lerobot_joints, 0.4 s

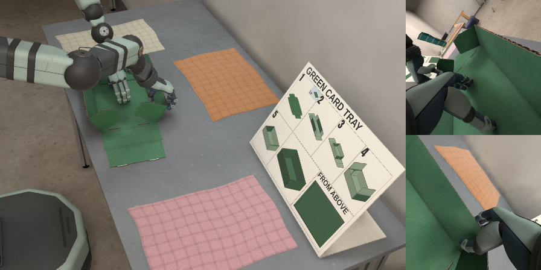R joints 78 23 81 77 51 30 -49, 574 -95 47, -10 -1 -99, 99 9 -11, 32, tips 13 17 104, 17 61 105, 4 62 105, -11 59 102. L joints 97 15 26 91 -11 -6 -91, 457 43 12, 2 -3 -100, -17 99 -3, 81, tips 13 11 102, 18 -89 104, 3 -90 105, -11 -90 102. Torso joints 794. Base. Camera 317 -1219 982, 25 69 -68, 95 -32 2
{"right_j1.pos": 77.7, "right_j2.pos": 23.0, "right_j3.pos": 81.4, "right_j4.pos": 77.1, "right_j5.pos": 51.5, "right_j6.pos": 30.5, "right_j7.pos": -49.0, "right_grip.pos": 40, "right_thumb_x.pos": 12.6, "right_thumb_y.pos": 16.6, "right_thumb_z.pos": 104.4, "right_index_x.pos": 17.2, "right_index_y.pos": 60.6, "right_index_z.pos": 105.4, "right_middle_x.pos": 3.7, "right_middle_y.pos": 61.9, "right_middle_z.pos": 105.2, "right_ring_x.pos": -10.7, "right_ring_y.pos": 58.7, "right_ring_z.pos": 101.8, "left_j1.pos": 96.7, "left_j2.pos": 14.9, "left_j3.pos": 26.1, "left_j4.pos": 91.0, "left_j5.pos": -11.3, "left_j6.pos": -6.5, "left_j7.pos": -91.0, "left_grip.pos": 100, "left_thumb_x.pos": 12.9, "left_thumb_y.pos": 11.2, "left_thumb_z.pos": 102.0, "left_index_x.pos": 18.1, "left_index_y.pos": -89.1, "left_index_z.pos": 103.8, "left_middle_x.pos": 3.4, "left_middle_y.pos": -89.6, "left_middle_z.pos": 104.9, "left_ring_x.pos": -10.6, "left_ring_y.pos": -89.6, "left_ring_z.pos": 101.7, "t1.pos": 794.0, "forward.pos": 0.0, "left.pos": 0.0, "turn_left.pos": 0.0}

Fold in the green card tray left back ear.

{"right_j1.pos": 77.7, "right_j2.pos": 22.8, "right_j3.pos": 81.4, "right_j4.pos": 76.7, "right_j5.pos": 51.5, "right_j6.pos": 30.2, "right_j7.pos": -49.2, "right_grip.pos": 23, "right_thumb_x.pos": 12.6, "right_thumb_y.pos": 22.8, "right_thumb_z.pos": 104.4, "right_index_x.pos": 17.2, "right_index_y.pos": 52.5, "right_index_z.pos": 105.4, "right_middle_x.pos": 3.8, "right_middle_y.pos": 53.8, "right_middle_z.pos": 105.2, "right_ring_x.pos": -10.7, "right_ring_y.pos": 52.3, "right_ring_z.pos": 101.8, "left_j1.pos": 94.6, "left_j2.pos": 15.1, "left_j3.pos": 25.8, "left_j4.pos": 89.5, "left_j5.pos": -11.9, "left_j6.pos": -6.8, "left_j7.pos": -91.5, "left_grip.pos": 90, "left_thumb_x.pos": 15.7, "left_thumb_y.pos": 6.1, "left_thumb_z.pos": 103.0, "left_index_x.pos": 18.0, "left_index_y.pos": -89.4, "left_index_z.pos": 103.6, "left_middle_x.pos": 3.3, "left_middle_y.pos": -81.6, "left_middle_z.pos": 106.5, "left_ring_x.pos": -10.5, "left_ring_y.pos": -89.7, "left_ring_z.pos": 101.6, "t1.pos": 793.0, "forward.pos": 0.0, "left.pos": 0.0, "turn_left.pos": 0.0}
